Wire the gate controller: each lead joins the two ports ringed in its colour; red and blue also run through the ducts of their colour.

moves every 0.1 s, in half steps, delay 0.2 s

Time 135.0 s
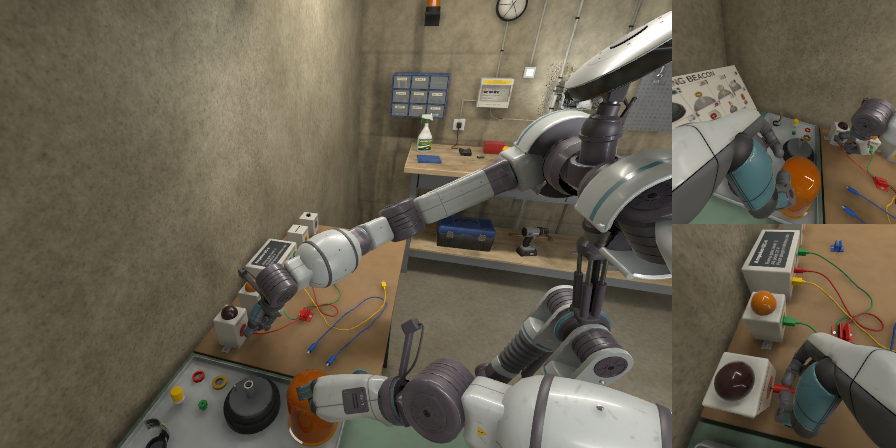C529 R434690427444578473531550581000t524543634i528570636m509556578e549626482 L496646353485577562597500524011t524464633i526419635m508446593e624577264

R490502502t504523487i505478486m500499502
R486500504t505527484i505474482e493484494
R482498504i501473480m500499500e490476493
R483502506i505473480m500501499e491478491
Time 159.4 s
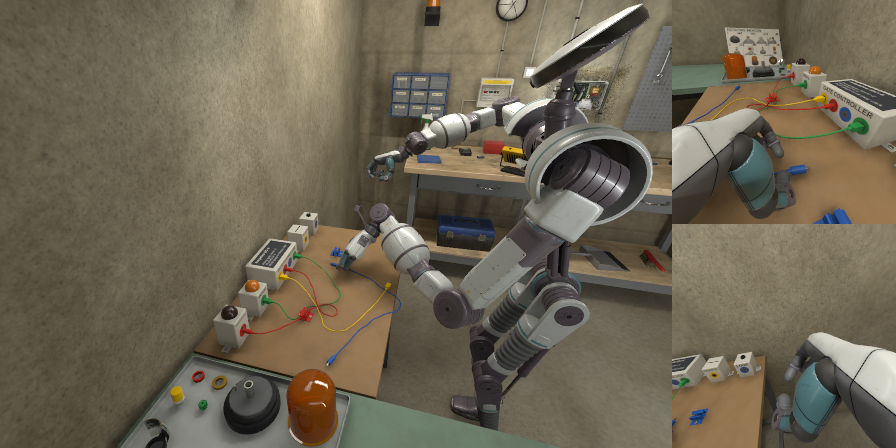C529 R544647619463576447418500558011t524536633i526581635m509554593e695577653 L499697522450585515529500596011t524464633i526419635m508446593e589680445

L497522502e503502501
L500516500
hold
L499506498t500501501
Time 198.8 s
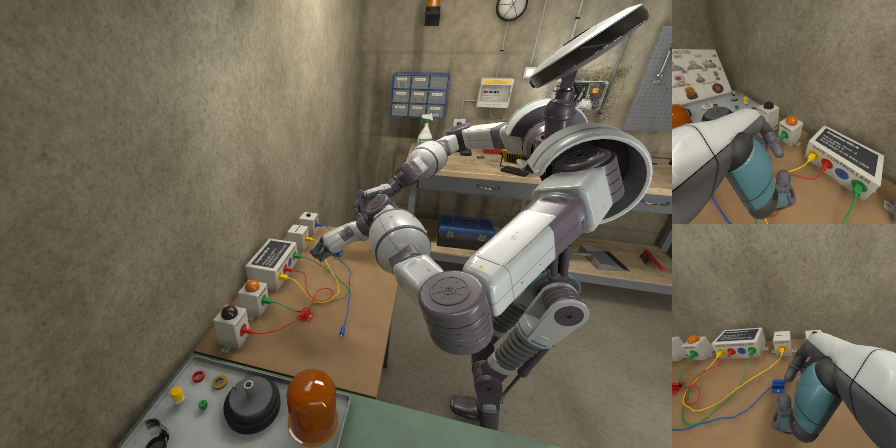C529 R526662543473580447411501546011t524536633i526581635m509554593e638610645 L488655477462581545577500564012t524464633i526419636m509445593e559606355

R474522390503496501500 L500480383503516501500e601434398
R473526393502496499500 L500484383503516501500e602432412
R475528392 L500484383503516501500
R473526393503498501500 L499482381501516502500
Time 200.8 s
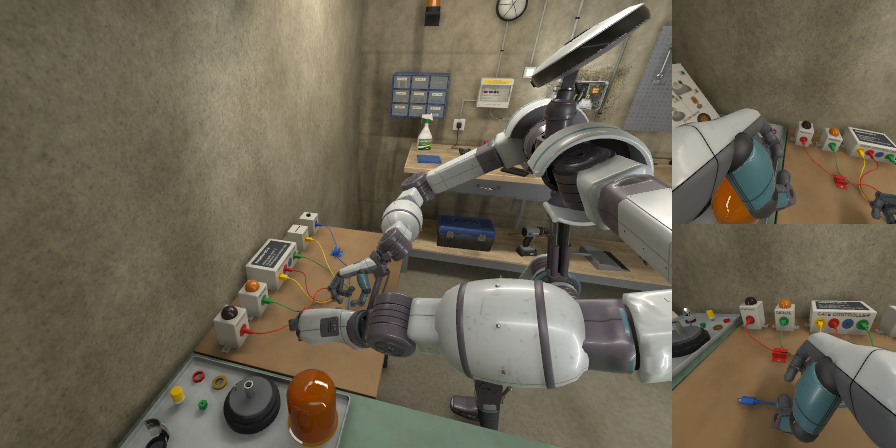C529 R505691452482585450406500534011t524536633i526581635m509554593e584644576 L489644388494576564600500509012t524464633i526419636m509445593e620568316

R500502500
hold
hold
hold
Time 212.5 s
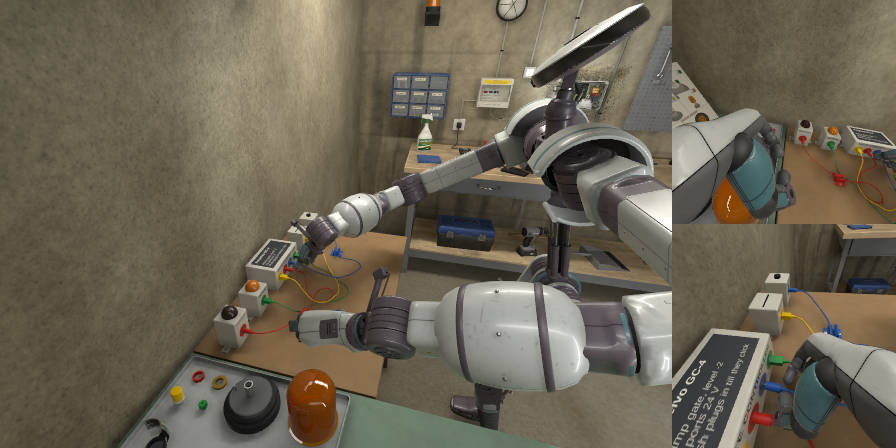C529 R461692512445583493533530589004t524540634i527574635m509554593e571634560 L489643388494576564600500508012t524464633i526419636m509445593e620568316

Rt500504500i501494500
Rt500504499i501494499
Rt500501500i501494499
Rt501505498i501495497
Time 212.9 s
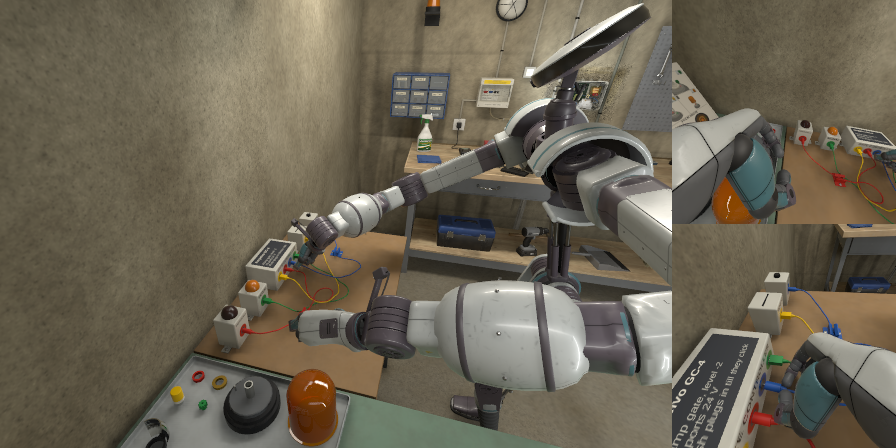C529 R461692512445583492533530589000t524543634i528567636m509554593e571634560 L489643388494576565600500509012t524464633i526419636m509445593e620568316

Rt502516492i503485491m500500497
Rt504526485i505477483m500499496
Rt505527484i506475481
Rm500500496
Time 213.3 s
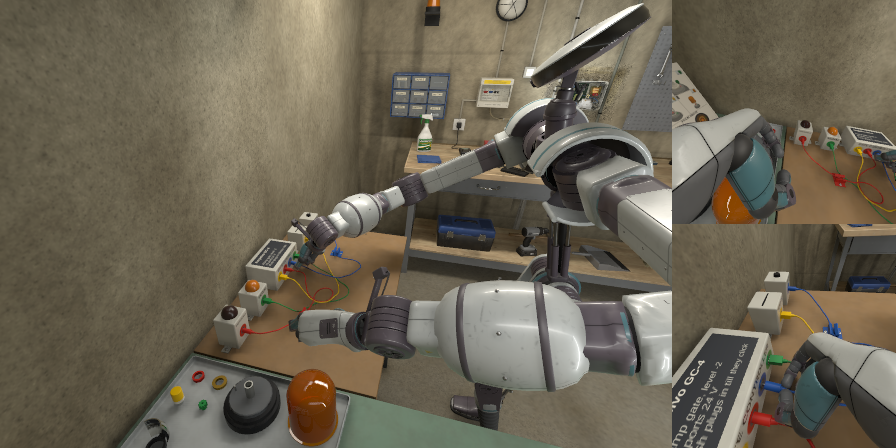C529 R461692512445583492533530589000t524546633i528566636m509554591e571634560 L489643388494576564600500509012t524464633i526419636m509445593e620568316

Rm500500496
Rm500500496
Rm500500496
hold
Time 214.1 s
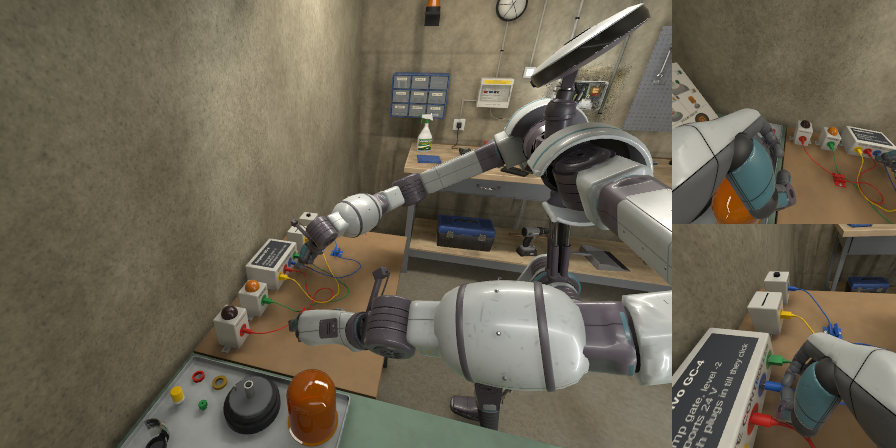C529 R461692512445583492534530589000t523547633i528566636m509554581e571634560 L489643388494576564600500509012t524464633i526419636m509445593e620568316

R488494503
R482496505
R477496505m500502499e491486497
R476496506
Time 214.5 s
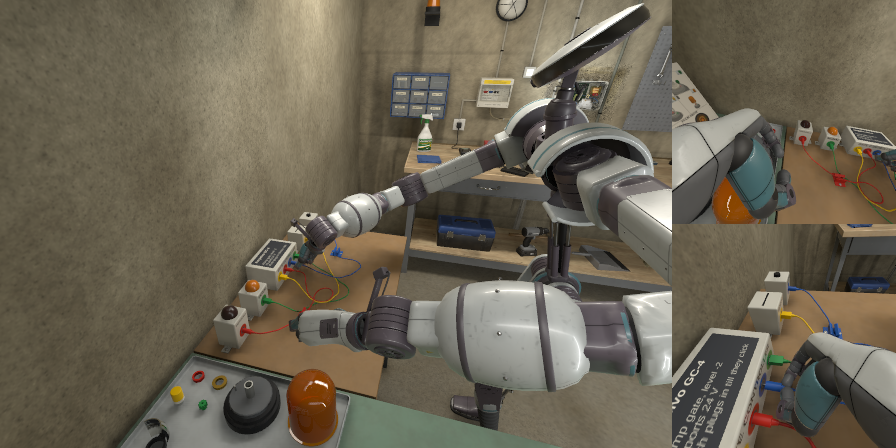C529 R461692512445583492534530589000t523548632i527566636m509554579e571634559 L489643388494576565600500509012t524464633i526419636m509445593e620568316

hold
R482498505
hold
hold
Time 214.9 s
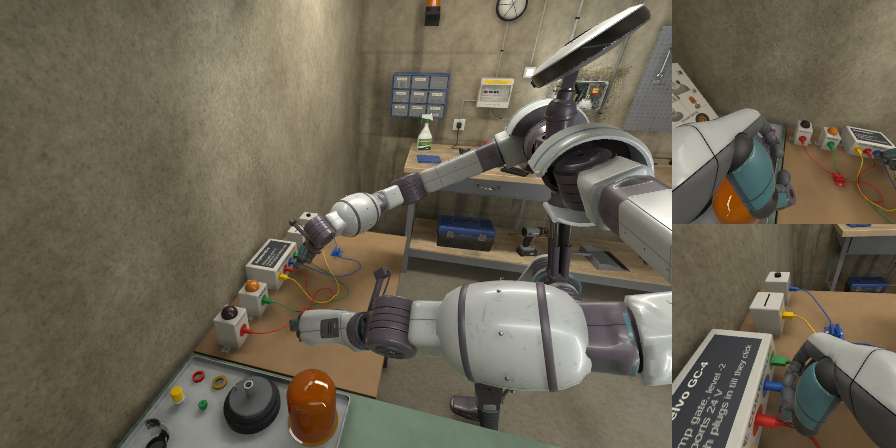C529 R460692513445583493535531589000t522548632i527567636m509556578e570633559 L490643388494576565600500509012t524464633i526419636m509445593e620568316

R489498502
R496498501
R496498501t504517490i504482487m500499503
R496498501t503503497i501498495m500499507
Rt502493501i499509499m500498510
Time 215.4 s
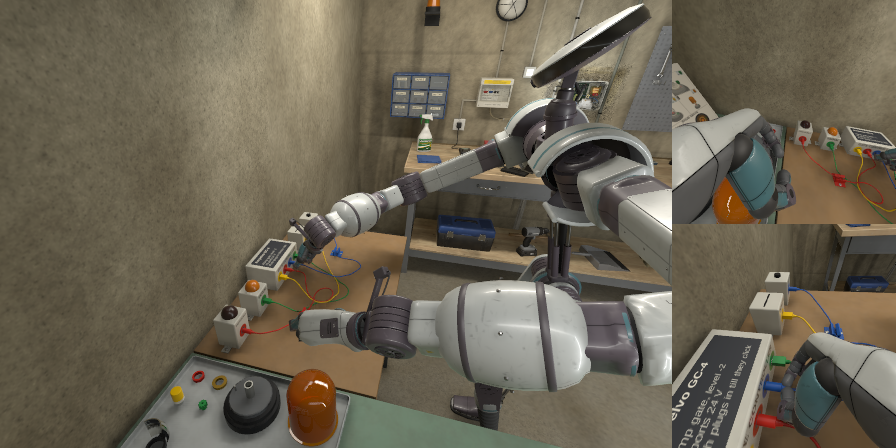C529 R460692513445583493535531589000t522548632i527566636m509556578e570633559 L489643388494576565600500509012t524464633i526419636m509445593e620568316

Rt502491501i499511499m499500508
Rt501490502i498511501m499500507
Rt500495501i498509501m500499504
Rt500499500i499508501m500500503
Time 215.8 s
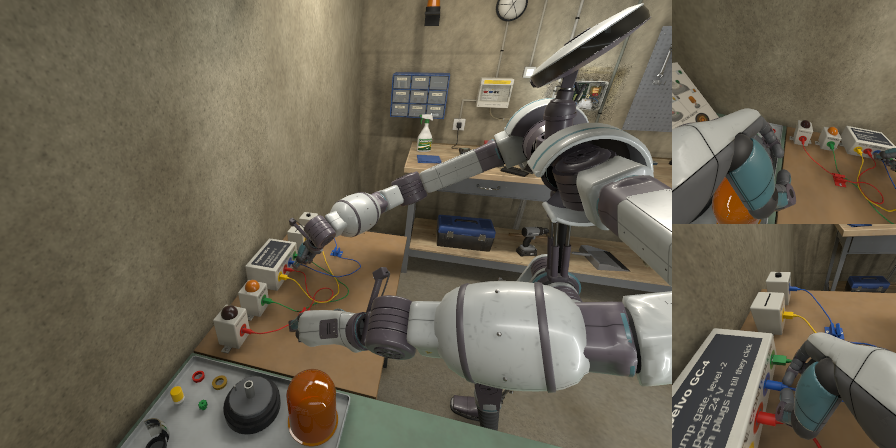C529 R459691512445583492534531589002t524541633i527573634m509555589e570633559 L489643388494576565600500509012t524464633i526419636m509445593e620568316

R501498509t500501500i499507502
R507486507i499507502
R515470505t500499500i499509502
R526454500t500497500i499510501
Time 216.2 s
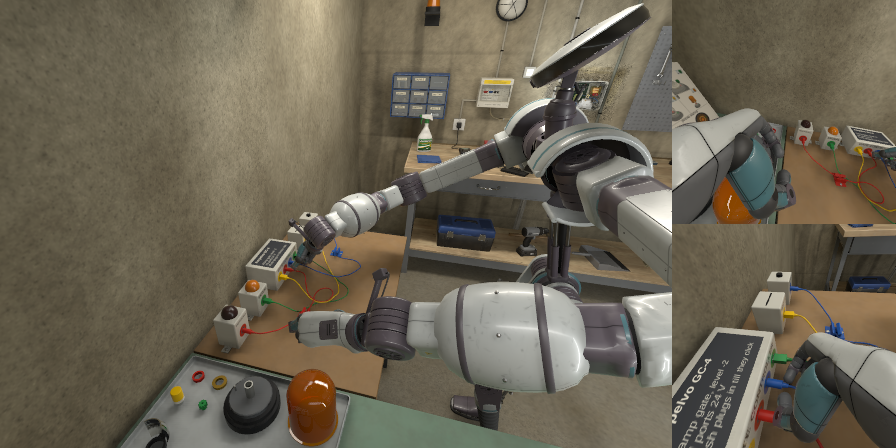C529 R459691511445583492533530589007t524539633i527577634m508554592e570633559 L489644388495576565600500509012t524464633i526419636m509445593e620568316

R536446496i499508501e505492533
R547440488i500501500e505492533
R551438483i500495500e505492530
R543450486
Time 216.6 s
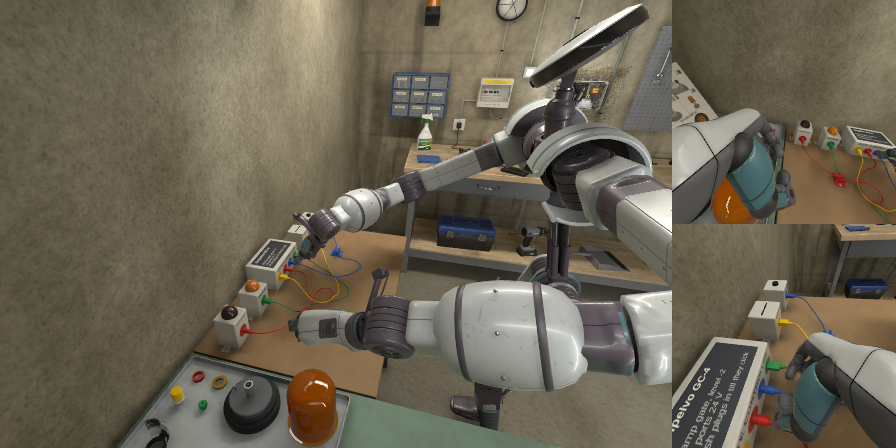C529 R465682512445583492533531589014t524536633i525587636m508555593e571632565 L489643388495576565600500508012t524464633i526419636m509445593e620568316

R529464490i500496499
R516482495
Ri500499500
hold
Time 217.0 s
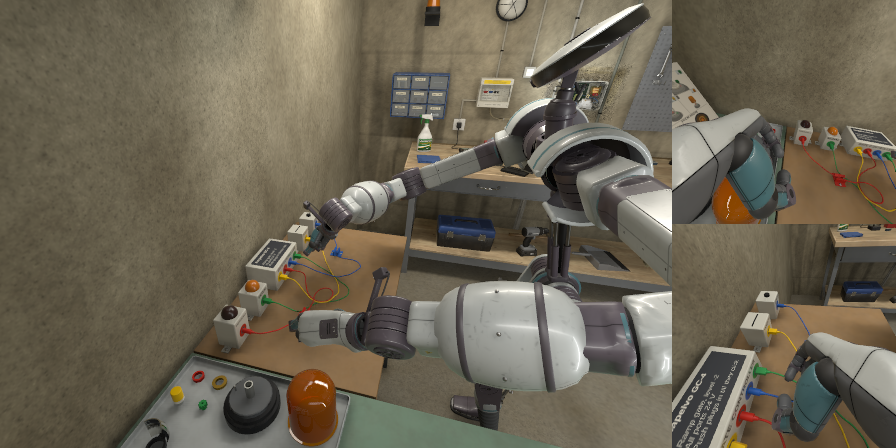C529 R474673509445583492533531589012t524536633i526582635m508555593e572631568 L489644388494576565600500509012t524464633i526419636m509445593e620568316

hold
R491508515i500498500
R483520533499500503500t500499500i500499500
R476532547498500504500t501504498i501495498m500500499
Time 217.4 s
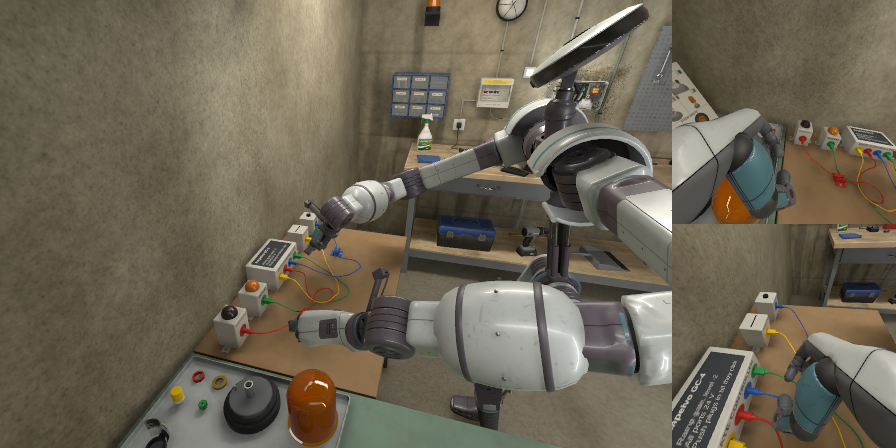C529 R473673509445583492533531589012t524536633i526581636m508555593e572631569 L489643388494576565600500509012t524464633i526419636m509445593e620568316

R473538551497500502500t500501500i500498500m500500501
R472538552497502502500t500501500i500498500m500500501e510504522
R473540546498502504500t500506498i501494497m500500498e509502518
R481540529t500499500i500501500m500499500e508506509
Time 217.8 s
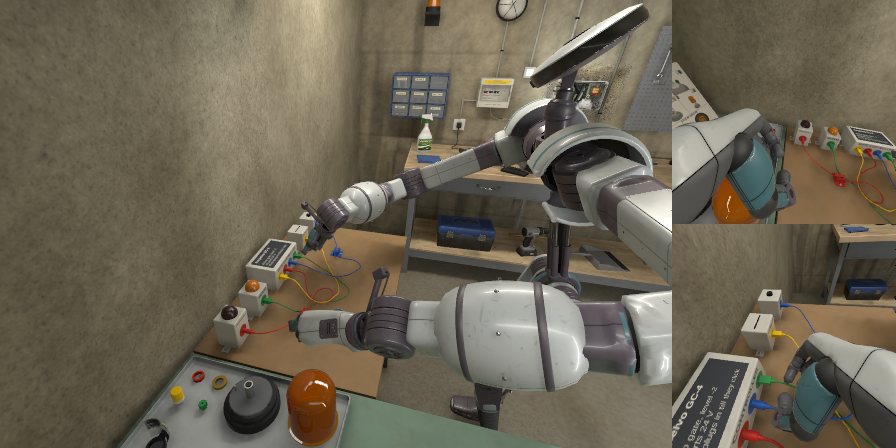C529 R468681519444582491533533588008t524537633i526578635m508554593e574633573 L489643388494576564600500509012t524464633i526419636m509445593e620568316

R488538518t500500501i500502501m500500501
R493538507m500500501
R495534503
R497520499
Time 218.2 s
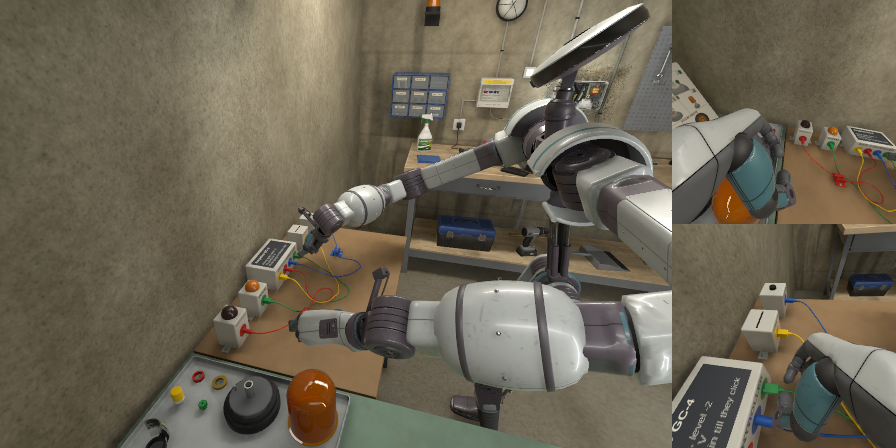C529 R464689524443581491533534588008t524538633i526578635m508554593e575635573 L489644388494576564600500509012t524464633i526419636m509445593e620568316

hold
hold
Rt500503500i500498500
Rt500506500i500495500
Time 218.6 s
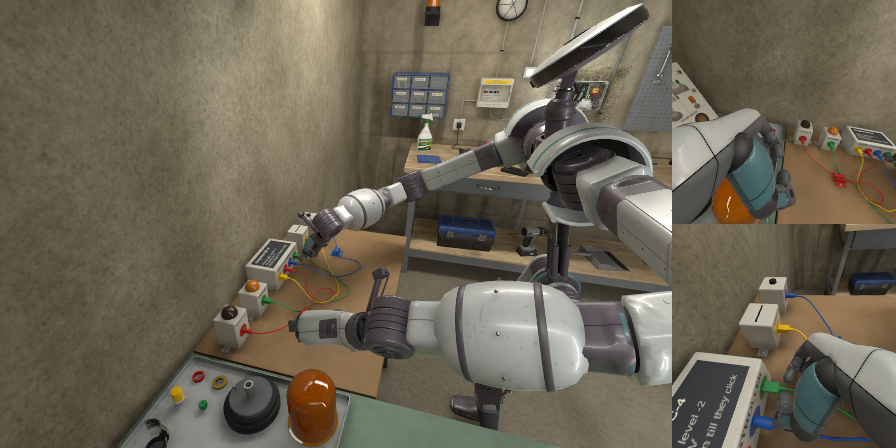C529 R464691524442581491533534588007t524538633i527578635m508554593e576636572 L489643388494576564600500509012t524464633i526419636m509445593e620568316

hold
Rt500504500i501495500
Rt500502500i501495500
Rt500502500i501495500
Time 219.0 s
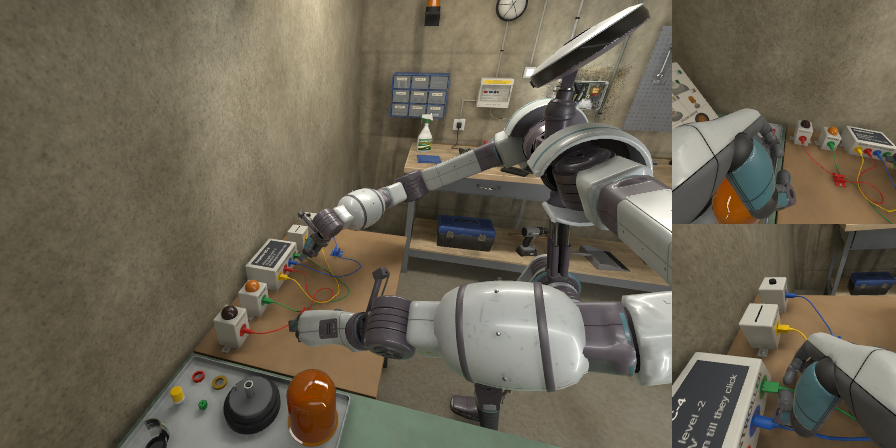C529 R464691524442581491533534588000t524544633i527573635m508554593e576636572 L489643388494576564600500509012t524464633i526419636m509445593e620568316

Rt499503500i500495500
Rt500504500i500495500
Rt500504500
Rt501504498i501495498
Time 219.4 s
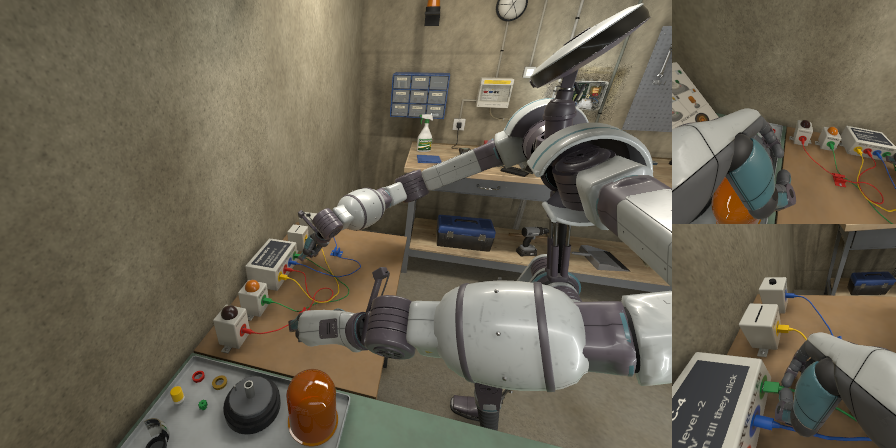C529 R464691524442581491533534588000t524546634i527568636m508554593e576636572 L489643388494576564600500509012t524464633i526419636m509445593e620568316

R497502499t501505497i501494497m500500498
R491502501t501506496m500500497
R488500503i501493497m500500497
R483500504t501507497i501493497m500500497
R482500505t502508497i501493496
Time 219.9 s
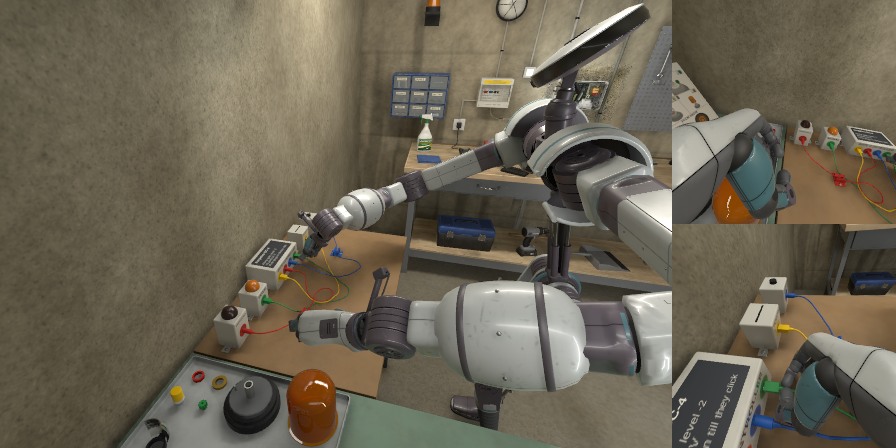C529 R464691524442581491533534588000t523547633i527567636m509554590e576636572 L489643388494576564600500509012t524464633i526419636m509445593e620568316

R482500505i501492496m500500498
R483502506
Rt502509496i502490496
hold
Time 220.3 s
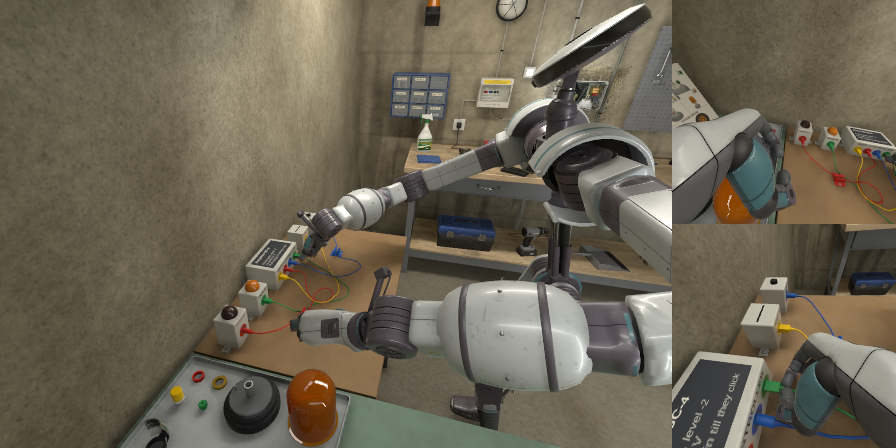C529 R463691523442581491533534588000t523547633i527568636m509554587e575635571 L490643388494576565600500509012t524464633i526419636m509445593e620568316

Rt502510495i502489495m500500499
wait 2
R489504505t503511494i503488493m500500499
R495504503
R495502503t502507496i501493496m500500501
Rt500498498i496502498m500500505
Rt500492500i495509499m500500507
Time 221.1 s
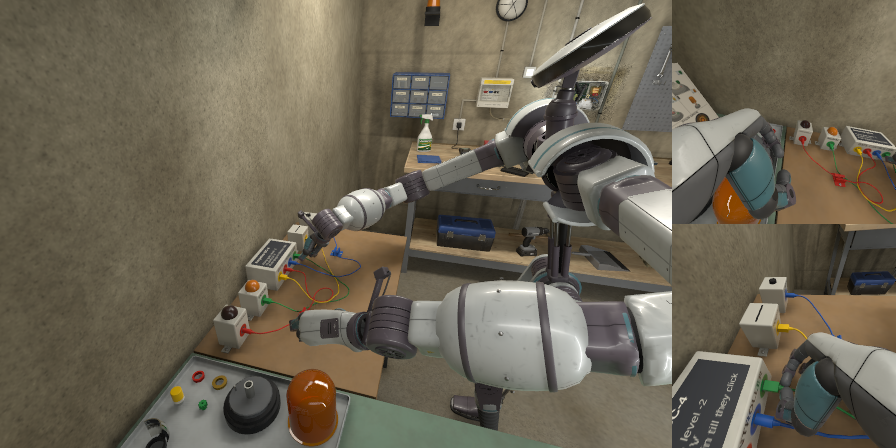C529 R464692523442581491533534588000t524547633i532567636m509554586e576636572 L489643388494576565600500509012t524464633i526419636m509445593e620568316

R495500503t501491501i497511500
Rt501493501i498510501
Rt501497501i499505501
Ri500500501
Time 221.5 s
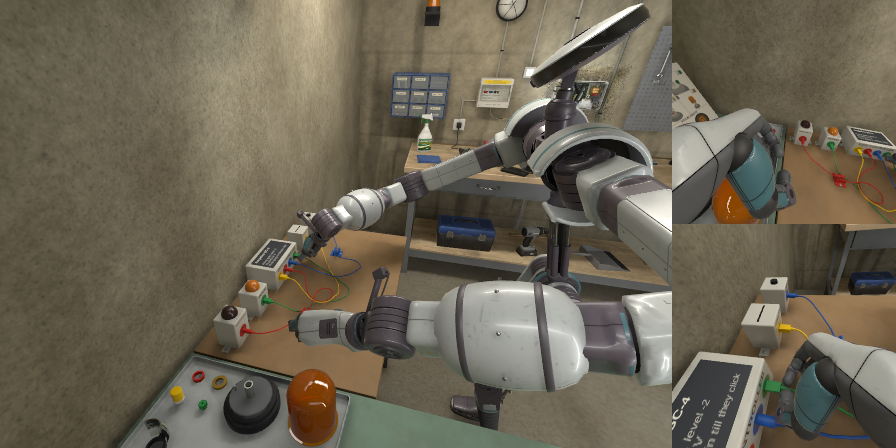C529 R463691524442581491533534588005t524540633i526576635m509554593e575636571 L489643388494576565600500509012t524464633i526419636m509445593e620568316

R502496499
R506484498t500501500i500498500e498492511
R514470496t500499500i500501500e499488517
R524456494t500497500i500503500
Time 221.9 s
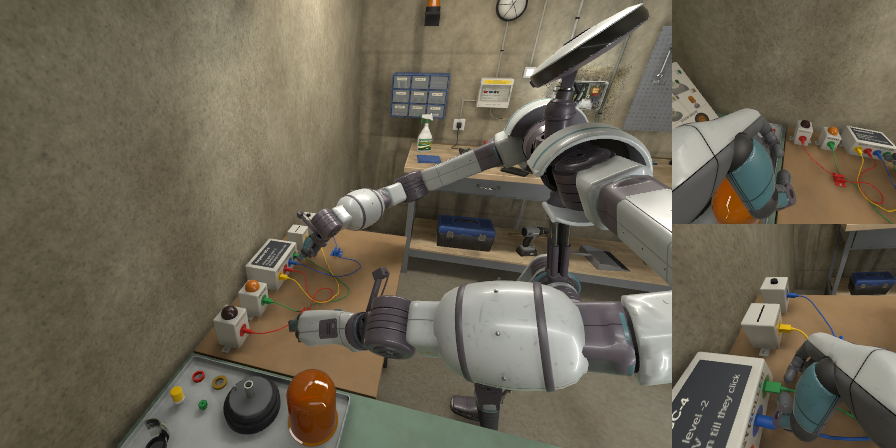C529 R463691524442581491533534588007t524539634i526578636m509554593e575635572 L489644388494576564600500509012t524464633i526419636m509445593e620568316

R537448490
R547442488
R552442485e508494526
R543450486e504492521
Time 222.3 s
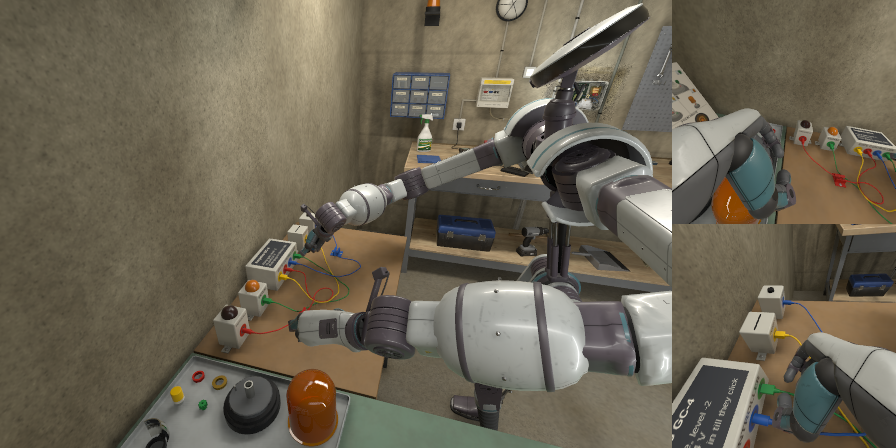C529 R469682522442581491533534588011t524536633i526580636m509554593e577634577 L489644388494576565600500509012t524464633i526419636m509445593e620568316

R531466492e502494513
R516484495
hold
hold
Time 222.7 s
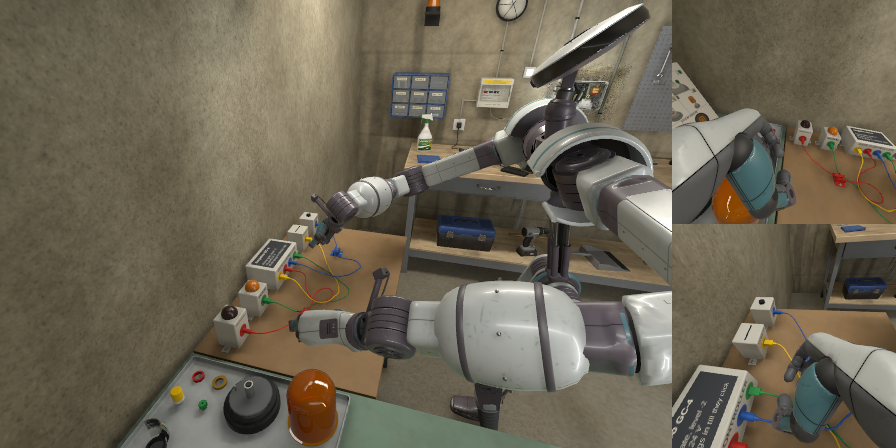C529 R478673520442581491533534588011t524536633i526581636m509554593e577633580 L489644388494576565600500509012t524464633i526419636m509445593e620568316

hold
R502492503500494500500
R505484508503486501500
R513476520507476503500
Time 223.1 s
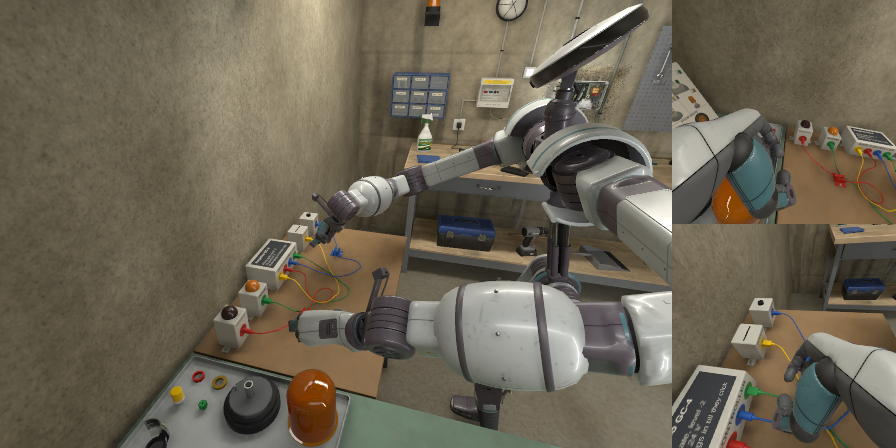C529 R478672520442581490532534589011t524536633i526581636m509554593e577633580 L489644388494576565600500509012t524464633i526419636m509445593e620568316

R522474533509468503500
R534472549511462502500e538472592
R546472563511460502500e553468606
R558476577509460503500e570468619
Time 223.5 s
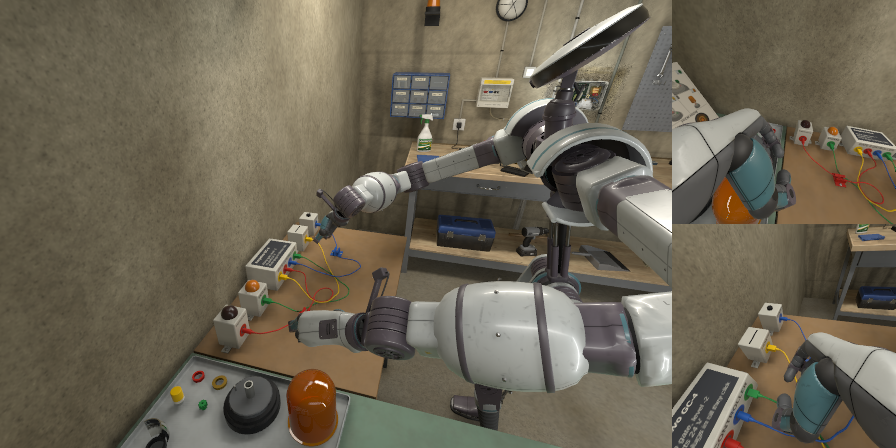C529 R481668524443581484516529594011t524536633i526581636m509554593e582629593 L489644388494576565600500509012t524464633i526419636m509445593e620568316

R565482584508462505500e587470622
R569484591509464506500e600466621
R569484591509464506500e609462615
R572490592508464505500e620460610
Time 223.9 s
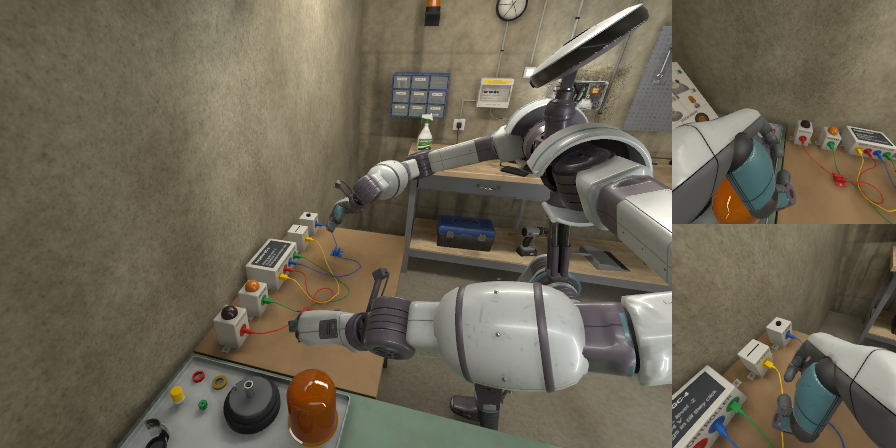C529 R493664539447581475489522597011t524536633i526581636m509554593e599622617 L489644388494576565600500509012t524464633i526419636m509445593e620568316

R572492592506466506500e629456602
R570492593505466508500e638450594
R568494594505464508500e646446584
R569498591505464508500e648444573
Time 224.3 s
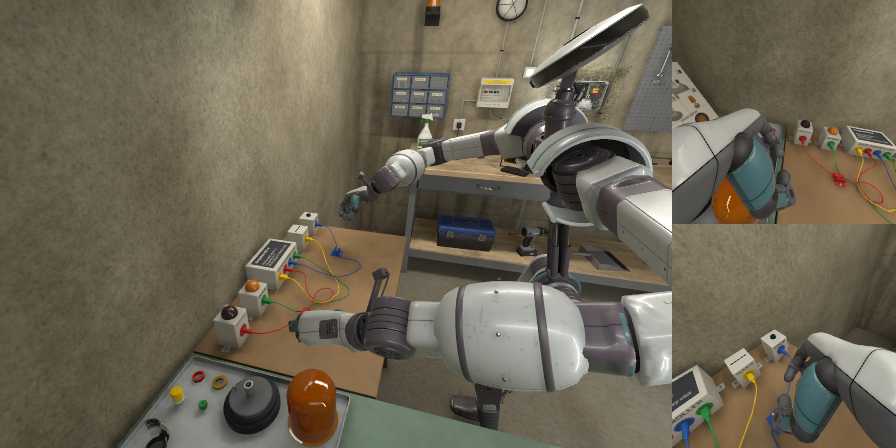C529 R508661558450580468464515592011t524536633i526581636m509554593e624613638 L489643388494576565600500509012t524464633i526419636m509445593e620568316

R565494589505462508500e648438561
R560496580504462509500e638438546
R550500570504460509500e622442533
R538502554502462511500e597450520
